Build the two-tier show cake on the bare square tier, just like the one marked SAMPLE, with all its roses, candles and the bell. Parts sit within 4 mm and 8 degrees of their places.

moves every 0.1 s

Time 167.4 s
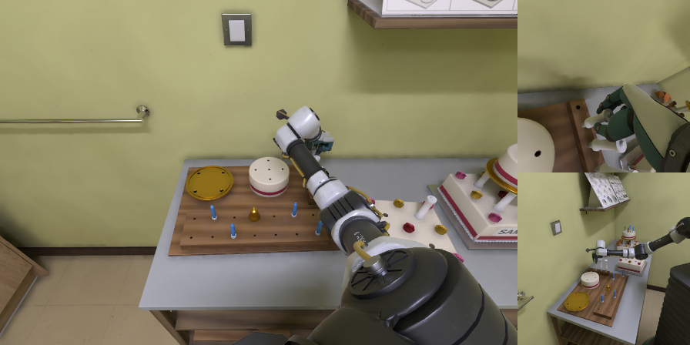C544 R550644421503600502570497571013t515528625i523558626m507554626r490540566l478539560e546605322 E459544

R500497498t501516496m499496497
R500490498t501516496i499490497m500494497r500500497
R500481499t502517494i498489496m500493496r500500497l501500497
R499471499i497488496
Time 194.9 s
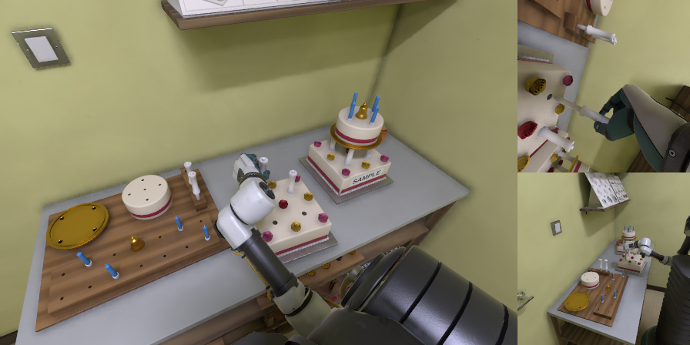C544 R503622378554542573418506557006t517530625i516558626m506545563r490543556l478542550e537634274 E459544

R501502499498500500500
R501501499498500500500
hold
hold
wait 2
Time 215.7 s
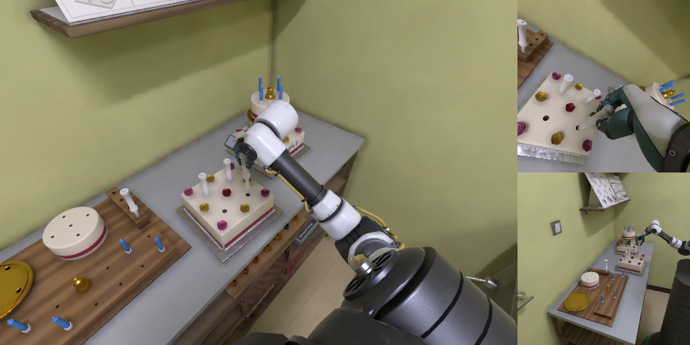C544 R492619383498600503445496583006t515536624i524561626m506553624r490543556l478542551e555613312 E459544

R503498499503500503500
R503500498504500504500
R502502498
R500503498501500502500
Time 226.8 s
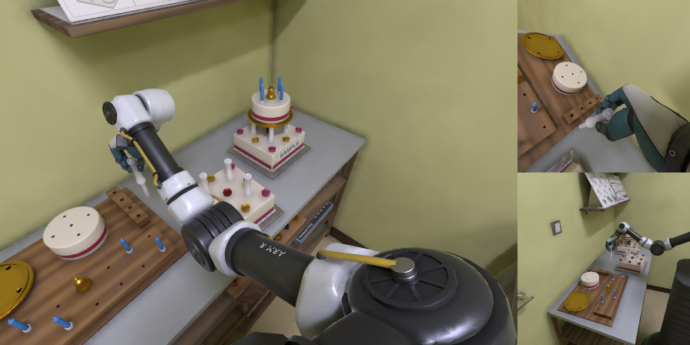C544 R419615376496600501403496525008t514532624i524556626m505554624r490541557l479541551e482597309 E459544

R552482506500505499500t504524491m500491495r499501499l500501499
R553488502500506500500i497485494
R554491499499506500500r499502499
R555495495499505499500
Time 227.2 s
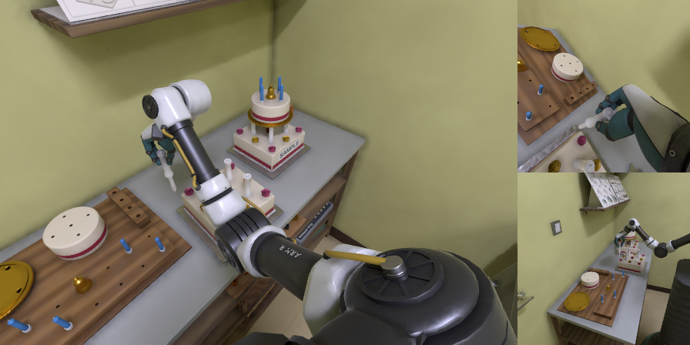C544 R440611377496600502406496533008t514532624i525557626m506554624r490543556l478542551e495606312 E459544

R555498492499505499500
R554503489499506500500
R553505486500506500500
R551509483500505500500
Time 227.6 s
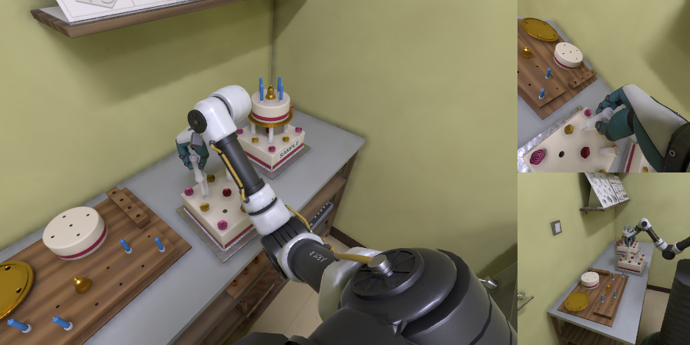C544 R459612373496600502408496540008t514532624i525557626m506554624r490543556l478542551e516615313 E459544

R546512482499504500500
R536516484499503499500
R523516488499502500500
R511511493t503520493i496486494m500493497
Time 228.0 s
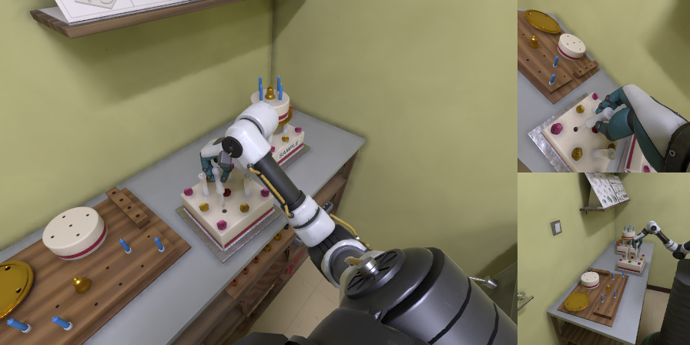C544 R474618367497600502410496544008t514532624i525557626m506554624r490543556l478542551e540618310 E459544

Rt502516495i497488495m500495498
R499499499
R499499499500501499500
hold
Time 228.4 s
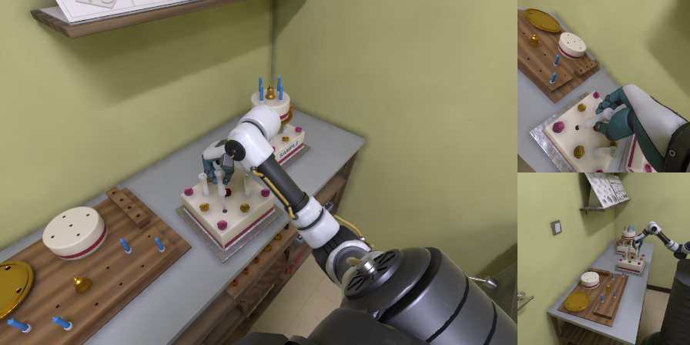C544 R475620367497600501411497545008t514532624i525556626m506554625r490543556l478542551e543618310 E459544

R500498499500500500500
hold
hold
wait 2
R499500498
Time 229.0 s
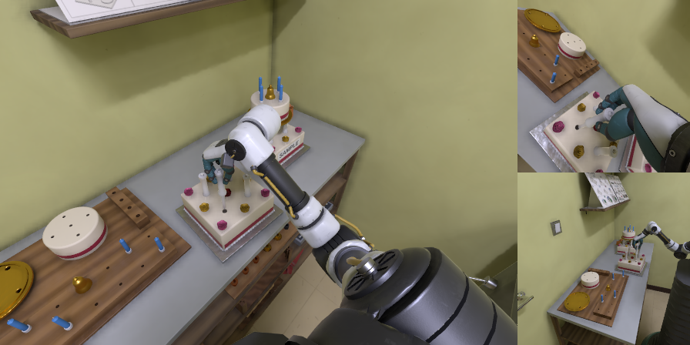C544 R475619367497600501410497544008t514532624i525556626m506554625r490543556l478542551e543618310 E459544

R499502498
R499504498
R499505498
R499505498t504516495i496487495
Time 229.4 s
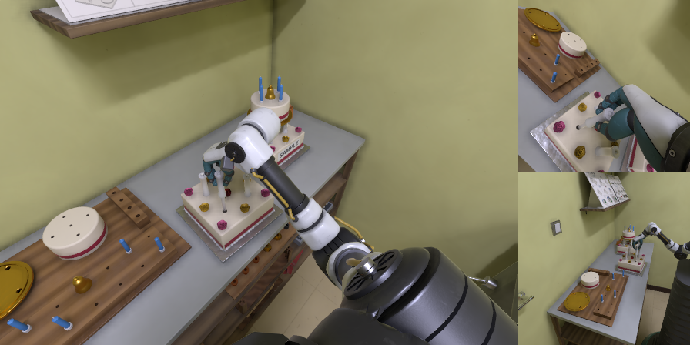C544 R475621367497600501410497544008t514532624i525556626m506554625r490543556l478542551e543619309 E459544

R499504499
R500504499
R500504499
R499505499
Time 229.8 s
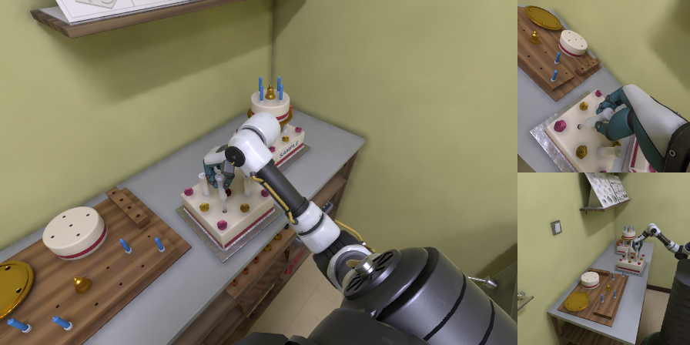C544 R475624367497600501410497544009t515532624i524557626m506554625r490543556l478542551e544620308 E459544

R499505498
R499505498
R500504499
R500504499
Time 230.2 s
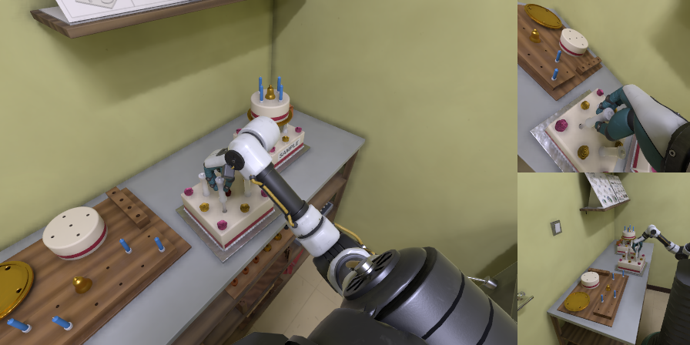C544 R475626367497600501410497544009t515532624i524557626m506554625r490543556l478542551e544621306 E459544

R499504499
R499505499
R499505499
R500505498
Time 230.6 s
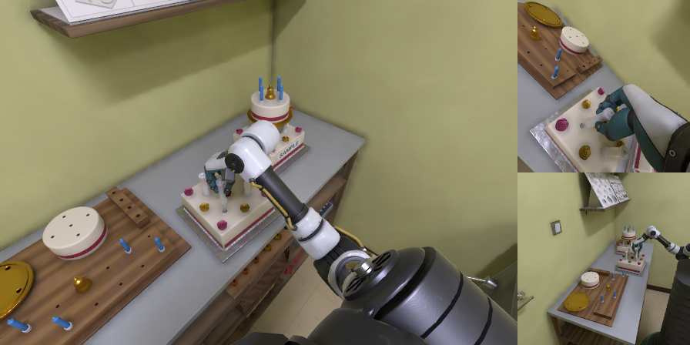C544 R475629367497600501410497544009t515532624i524557626m506554625r490543556l478542551e544621305 E459544

R500504498
R499504499
R499504499
R499505499t502517494m500496498
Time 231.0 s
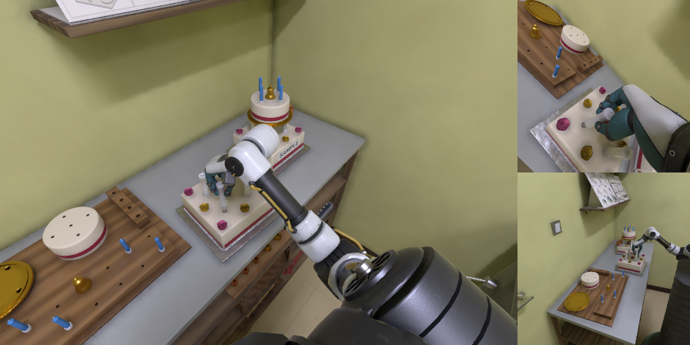C544 R475631367497600501410497544009t515532624i524557626m506554625r490543556l478542551e544622304 E459544

R500505499
R500505499
R499504499
R499504499
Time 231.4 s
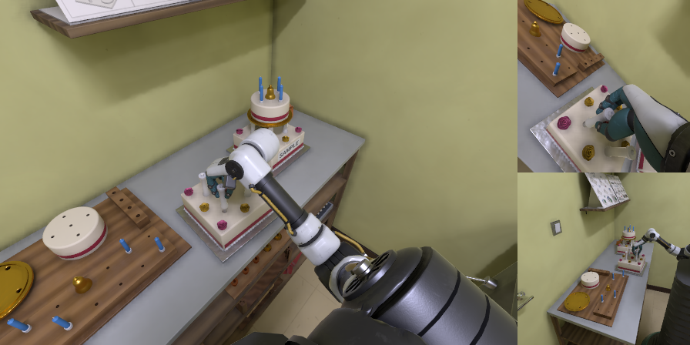C544 R475634367497600501410497544009t514532624i524557626m506554625r490543556l478542551e544623303 E459544

R499504498
R500505498
R500505499
R500505499
